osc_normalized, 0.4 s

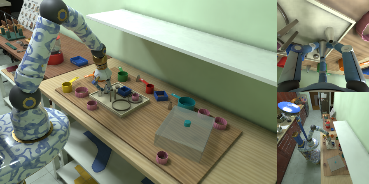R 501 49 916, 21 5 -98, 14 99 8, 24, tips 0 -20 146, 17 10 146, -17 9 146. Base. Camera -218 -804 1585, 65 55 -52, 68 -73 6

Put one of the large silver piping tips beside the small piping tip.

[0.000, -0.005, -0.045, 0.000, 0.000, 0.000, 0.87, 0.000, 0.000, 0.000, 0.000, 0.000, 0.000, 0.000, 0.000, 0.000, 0.000, 0.000, 0.000]
